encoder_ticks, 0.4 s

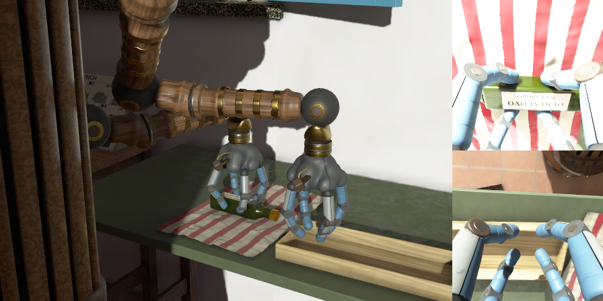R joints -54 50 120 122 -42 -91 -124, 418 -395 103, 0 0 -100, 70 71 0, 45, tips 0 -32 179, 32 0 179, 0 32 179, -32 0 179. L joints -38 23 8 73 -3 -96 -17, 612 -100 35, 0 0 -100, -67 74 0, 61, tips 0 42 176, 38 6 175, -5 -39 176, -40 -6 176. Torso joints 535. Base. Camera -720 -799 675, 83 46 -31, 48 -88 -1
1433,2621,3409,3438,1574,1014,640,45,0,-32,179,32,0,179,0,32,179,-32,0,179,1614,2311,2137,2881,2011,956,1849,61,0,42,176,38,6,175,-5,-39,176,-40,-6,176,535,0,0,2048

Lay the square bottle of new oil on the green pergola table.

1417,2643,3429,3448,1568,1032,685,45,0,-33,179,32,0,178,0,32,178,-32,0,178,1614,2312,2138,2882,2011,954,1849,79,0,53,177,51,2,176,-2,-51,177,-52,-3,177,535,0,0,2048
